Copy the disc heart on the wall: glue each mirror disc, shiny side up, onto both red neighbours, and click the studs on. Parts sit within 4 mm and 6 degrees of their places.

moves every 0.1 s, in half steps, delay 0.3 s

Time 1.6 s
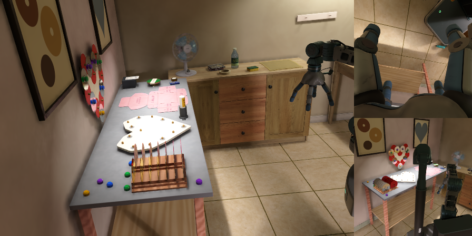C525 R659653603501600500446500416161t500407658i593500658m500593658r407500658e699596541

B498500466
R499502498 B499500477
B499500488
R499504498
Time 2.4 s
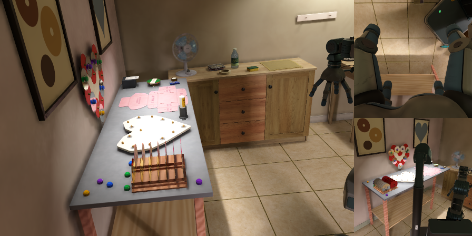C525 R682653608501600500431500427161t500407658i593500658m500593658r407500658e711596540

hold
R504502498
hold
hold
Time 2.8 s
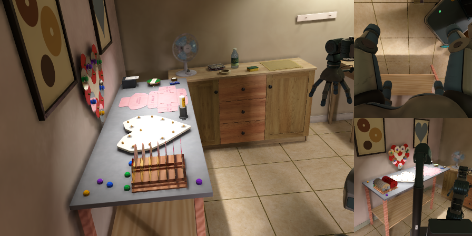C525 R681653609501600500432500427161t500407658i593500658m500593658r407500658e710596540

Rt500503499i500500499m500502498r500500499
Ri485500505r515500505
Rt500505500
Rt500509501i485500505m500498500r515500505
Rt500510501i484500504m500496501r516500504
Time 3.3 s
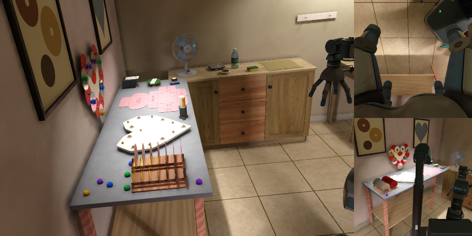C525 R681653608501600500432500427161t500409657i593500657m500594657r407500657e710596540

Rt500509500i484500503m500496501r516500503
Rt500508500i484500502m500496501r516500502
Ri484500501m500496500r516500501
Ri484500501m500496501r516500501
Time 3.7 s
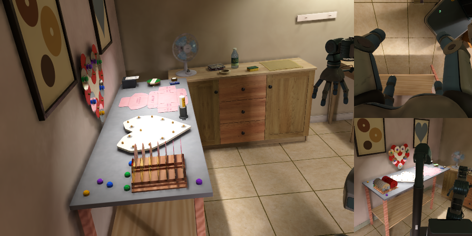C525 R681653608501600500432500427154t500419658i573500664m500592657r427500664e710596540

Ri484500500m500496501r516500500
Ri487500499m500495500r516500499
Rm500496500r516500498
Ri494500499m500496500r516500498
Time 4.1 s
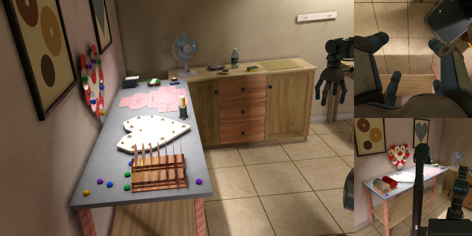C525 R681653609501600500432500427144t500425658i554500666m500588657r446500666e710596540

Ri494500498m500495500r515500497
R504504498i495500498m500495500r515500496
R504506498i495500498m500495500r515500496
Ri495500498m500495500r515500495
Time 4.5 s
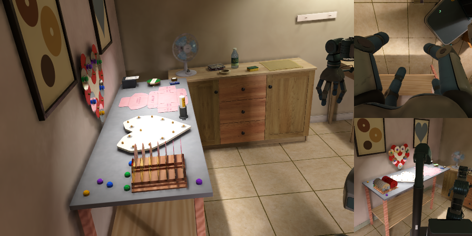C525 R681653609501600500432500427139t500425658i543500664m500582658r465500664e710596540

Ri495500498r514500494
Ri495500498r514500494
Ri495500498r514500493
R504498498i496500498r513500493
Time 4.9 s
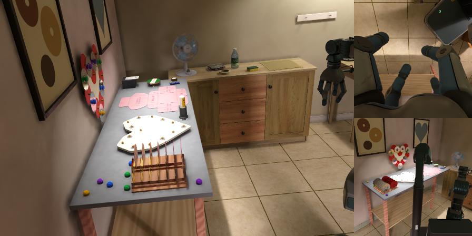C525 R682653608501600500432500427132t500425658i537500662m500576658r483500659e711596540

R504486498i496500498r513500492e490484516
R501472497i497500498r512500491e488466517
R501458497r512500491e488456517
R502450499r511500490e489456519
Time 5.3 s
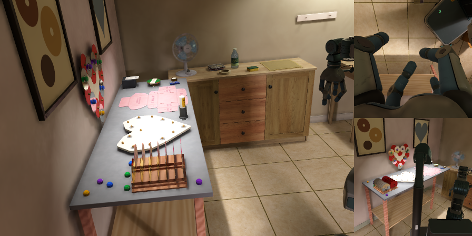C525 R682653608501600500432500427131t500425658i532500660m500575658r497500652e711596540

R504456498r511500490e489456519
R504460498r509500491e488456517
R502460499r506500492e488456517
R502462499r504500494e489456519
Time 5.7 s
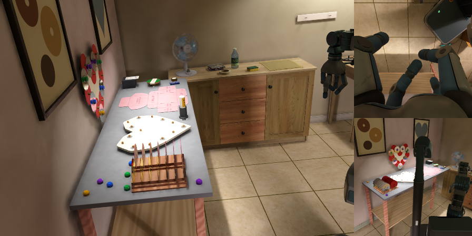C525 R681642608500600500432500427131t500425658i529500658m500575658r513500640e710588540

R504468498r502500495e491456518
R504480498r502500495e490462516
Rr502500495
Rr501500495
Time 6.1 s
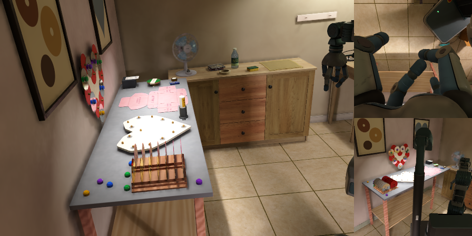C525 R681633608500600500432500427131t500425658i529500658m500575658r520500631e710578540

Rr501500495
Rr501500495
Rr501500495
Rr501500495 B501500499
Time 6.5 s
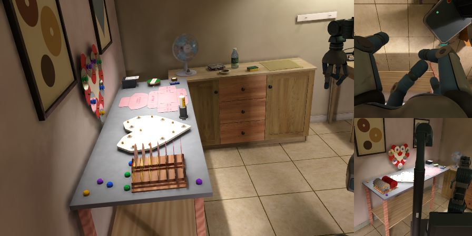C525 R682631608501600500432500427131t500425658i529500658m500575658r522500625e711574540

Rr501500495 B506500495
Rr501500495 B515500487
Rr501500495 B524500480
Rr501500495 B532499473
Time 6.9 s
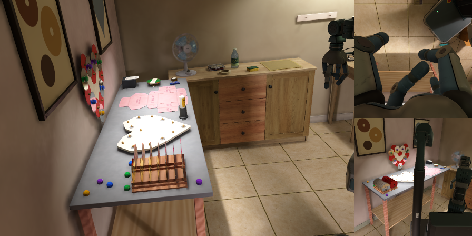C525 R682631608501600500431500427131t500425658i529500658m500575658r524500619e711574540

Rr500500495 B540499467
Rr500500495 B547498460
R504508509r500500495 B553498455
Rr500500495 B558497451
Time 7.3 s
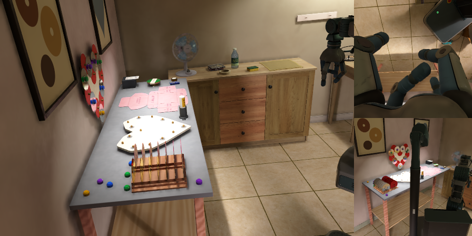C525 R681630616501600501427501432131t500425658i529500658m500575658r525500613e705574549

Rr500500495 B562497448
R505504491r500500495 B565497446
Rr499500495 B567497446
Rr499500495 B567496444
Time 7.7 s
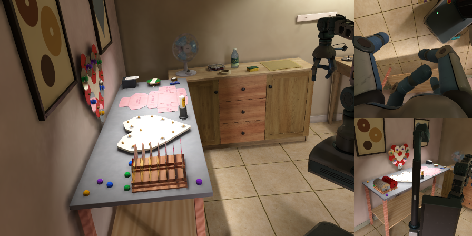C525 R683631640501600499418501443131t500425658i529500658m500575658r525500607e697574565

Rr499500495 B567496444
B567496448
B564497450
B560497451
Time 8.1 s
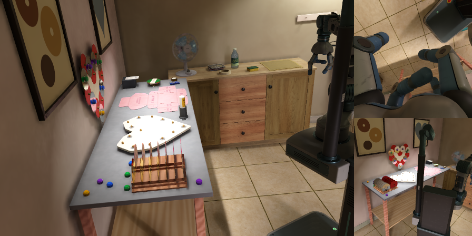C525 R689631659500600500410500457131t500425658i529500658m500575658r524500602e690574586

B555497455
B549498460
B542498467
B535498472
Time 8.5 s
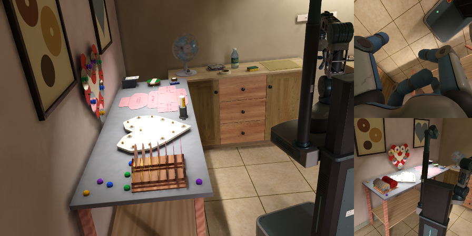C525 R696632685500600499404500473131t500425658i529500658m500575658r523500598e685574611

B528499478
B519499486
R497498499 B510499492
B504499498
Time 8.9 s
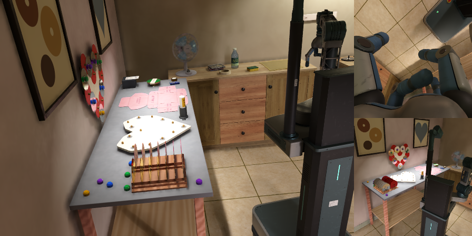C525 R704632697500600499401500484131t500425658i529500658m500575658r523500598e685574627

B503499505
B506499512
B511499521
R499502503 B515500530
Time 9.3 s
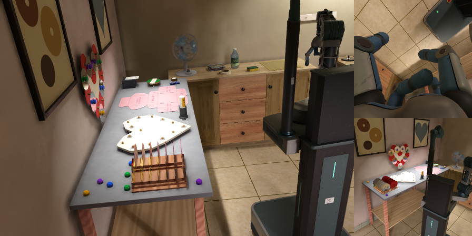C525 R705632701500600500401500485131t500425658i529500658m500575658r523500598e685574632

B519500539
B523500547
R498500501 B526501555
B529501563
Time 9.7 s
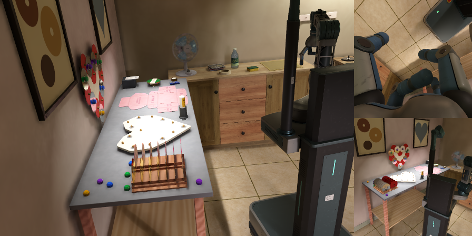C525 R699632707500600500402500480131t500425658i529500658m500575658r523500598e683574638

B532502568
R498500501 B534502573
B536503578
R497500499 B539503580
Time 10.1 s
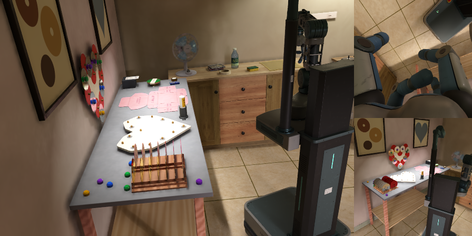C525 R680632724500600500406500466131t500425658i529500658m500575658r523500598e674574652

B541504583
B542504584
B542505585
B543505584
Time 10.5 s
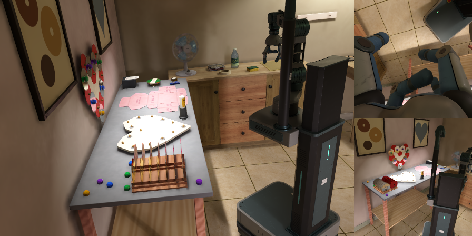C525 R643632744500600500417500444131t500425658i529500658m500575658r523500598e657574671

B544505583
B543505581
B542505579
B541504575
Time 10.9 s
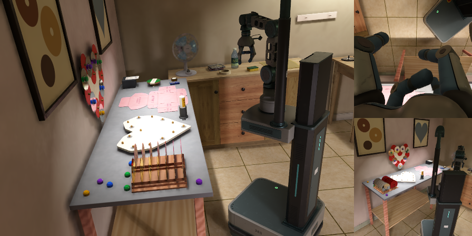C525 R600632754500600500434500425131t500425658i529500658m500575658r523500598e633574687

B540504571
B538504570
B536504567
B534503560
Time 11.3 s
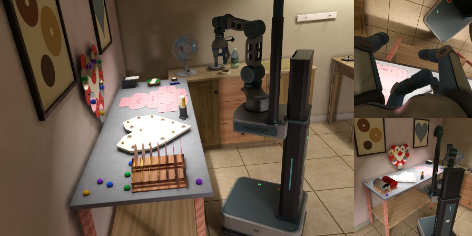C525 R557632754500600500455500411131t500425658i529500658m500575658r523500598e606574697

B531503554
B527503550
B524503545
B521502537
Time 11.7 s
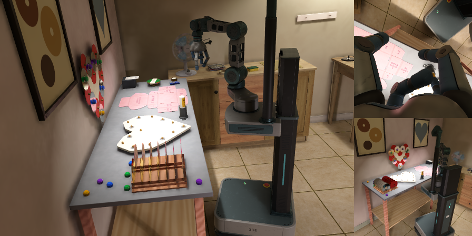C525 R526632747501600500472500404131t500425658i529500658m500575658r523500598e581574700

R501500502 B518502529
B514502523
R503498501 B510502516
B506501509
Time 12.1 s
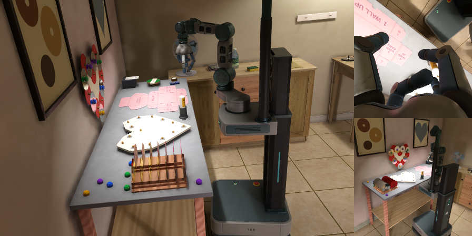C525 R500632736501600500488500401131t500425658i529500658m500575658r523500598e563574699

B502501504
hold
hold
R500500500
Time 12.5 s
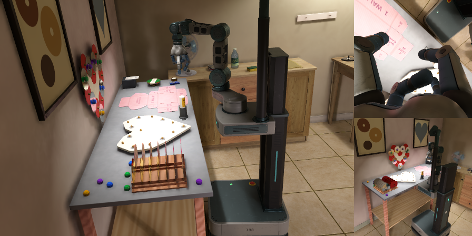C525 R493632732501600500492500400131t500425658i529500658m500575658r523500598e556574698

hold
hold
hold
hold
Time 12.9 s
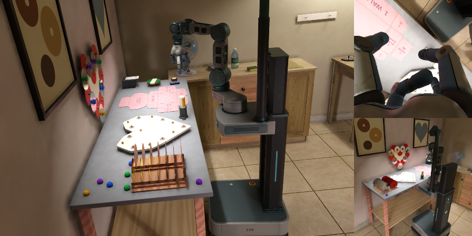C525 R493632732500600500493500400131t500425658i529500658m500575658r523500598e556574698

hold
R497500495 B500500500
R483498477
R459496442500498500500
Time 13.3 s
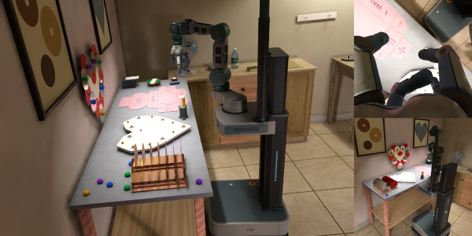C525 R493632732500600500493500400131t500425658i529500658m500575658r523500598e556574698

R437494399500496500500e475500490
R427492355500494500500e467500487
R429488319500494500500e459500480
R444486290500494500500e456500472
